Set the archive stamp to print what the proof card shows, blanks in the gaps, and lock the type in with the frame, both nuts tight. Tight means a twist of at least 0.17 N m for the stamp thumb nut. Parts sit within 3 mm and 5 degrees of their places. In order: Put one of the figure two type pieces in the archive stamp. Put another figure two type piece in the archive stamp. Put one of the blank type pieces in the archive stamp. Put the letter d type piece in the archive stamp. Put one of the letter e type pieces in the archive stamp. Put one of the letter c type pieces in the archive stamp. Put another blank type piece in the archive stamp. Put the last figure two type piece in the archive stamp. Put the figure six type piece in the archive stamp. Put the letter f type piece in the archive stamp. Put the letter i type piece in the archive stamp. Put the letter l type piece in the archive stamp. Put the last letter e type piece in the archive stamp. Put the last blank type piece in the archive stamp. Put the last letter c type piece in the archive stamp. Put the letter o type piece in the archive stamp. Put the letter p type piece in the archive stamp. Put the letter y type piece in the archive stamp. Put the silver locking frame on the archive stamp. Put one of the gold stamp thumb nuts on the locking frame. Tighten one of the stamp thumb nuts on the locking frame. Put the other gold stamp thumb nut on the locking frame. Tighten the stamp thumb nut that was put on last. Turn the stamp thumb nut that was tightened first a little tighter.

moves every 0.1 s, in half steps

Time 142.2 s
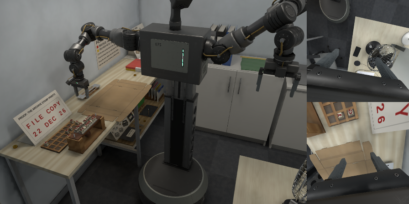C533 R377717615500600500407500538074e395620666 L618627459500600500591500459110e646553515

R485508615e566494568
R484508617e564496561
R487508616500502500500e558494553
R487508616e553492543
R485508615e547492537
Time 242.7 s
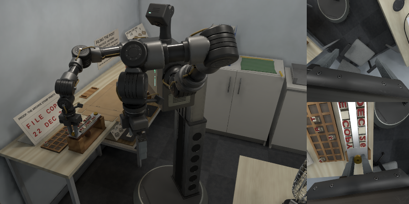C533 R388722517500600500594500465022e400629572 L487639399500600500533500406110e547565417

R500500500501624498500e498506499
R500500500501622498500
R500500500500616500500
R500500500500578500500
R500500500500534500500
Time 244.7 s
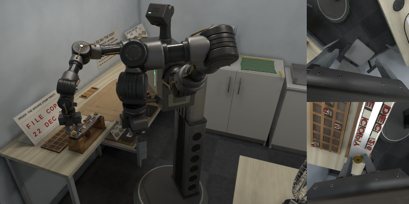C533 R388721517500600500596500528034e402623570 L487640399500600500533500406110e547565417

R500498500500374500500
R500500500500372500500
R500500500500374500500e504488495
R500500500500372500500e499498502
R500500500498374499500e499498502
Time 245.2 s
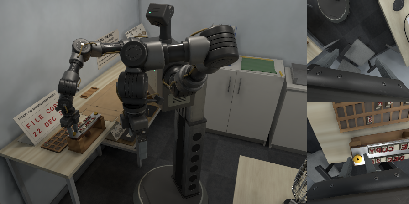C533 R388721517500600500519500598034e403619567 L487639399500600500533500406110e547565417

R500500500498374499500e499498502
R500498500500372500500e499500502
R500498500499372502500e499502502
R500500500499372502500e499498502
R500500500500372500500e500498500
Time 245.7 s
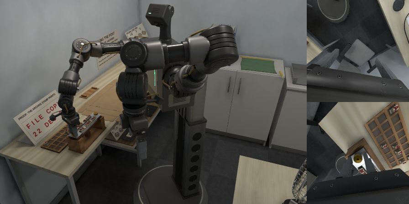C533 R388721516500600500422500562034e403619568 L487639399500600500533500406110e547565418

R499500502500372500500e501498498
R499500502500374500500e500500500
R500500500498372499500e499498502
R500500500500372500500e499500502
R500500500500372500500e500502500
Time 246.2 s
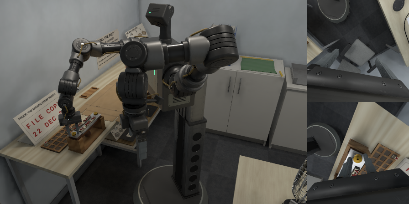C533 R388721517500600500409500458034e403618568 L487639399500600500533500406110e547565417

R500500500500374500500e500502500
R500500500500374500500e500498500
R500500500500382500478
R500500500500420500500
hold
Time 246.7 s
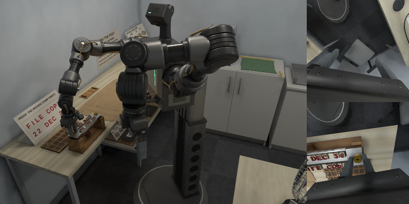C533 R388721516500600500475500403024e404617566 L487639399500600500533500406110e547565417

hold
hold
hold
R501498503500508500500
R502498501500546500500
R500498500500590500500
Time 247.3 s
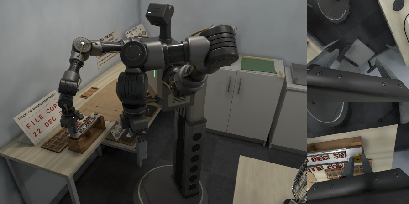C533 R388721516500600500465500406023e403617567 L487640399500600500533500406110e547565417

R500498500500616500500
R500500500500620500500
R500500500500620500500
R500500500500620500500
R500500500500622500500
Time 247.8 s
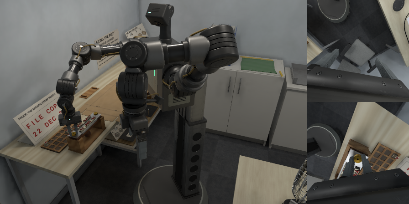C533 R388721517500600500402500481022e401625570 L487639399500600500533500406110e547565417

R500500500500622500500
R500500500500622500500e496518505
R500500500500620500500e497510503
R500500500500622500500e500498500
R499500502500622500500e500492500
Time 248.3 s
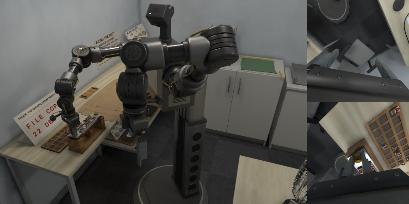C533 R388721516500600500434500575022e400629572 L487640399500600500533500406110e547565418

R499500502500622500500
R499500502500622500500e499500502
R499500502501622498500e498500499
R499500502500616500500e498496499
R499500502500590500500
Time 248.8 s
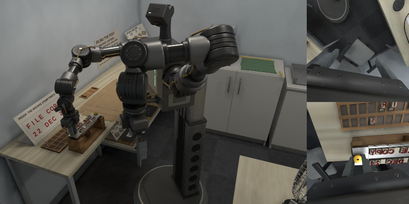C533 R388721516500600500531500595022e400629572 L487639399500600500533500406110e547565417

R499500502500562500500
R499500502500544500500e498498499
R499500502500540500500
R499500502500540500500e498494499
R499500502500546500500
